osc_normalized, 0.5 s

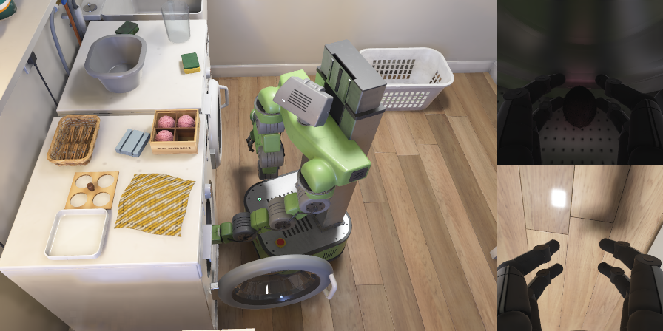R 9 -482 209, -1 -3 -100, 99 -17 0, 50, tips 18 -33 146, 18 33 147, -18 33 147, -18 -33 146. L 804 -47 295, 82 -29 -50, -34 -94 0, 38, tips 18 27 147, 18 -27 146, -18 -30 148, -18 30 148. Base. Camera 584 843 1914, -22 -57 -79, -93 36 0

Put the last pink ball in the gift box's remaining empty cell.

[0.000, 0.000, 0.000, 0.000, 0.000, 0.000, 0.20, 0.000, 0.000, 0.000, 0.000, 0.000, 0.000, 0.000, 0.000, 0.000, 0.000, 0.000, 0.000, -0.617, 0.160, 0.311, 0.010, 0.034, 0.047, 0.39, 0.000, 0.000, 0.000, 0.000, 0.000, 0.000, 0.000, 0.016, -0.009, 0.000, -0.015, -0.012, 0.000, 0.000, 0.000]
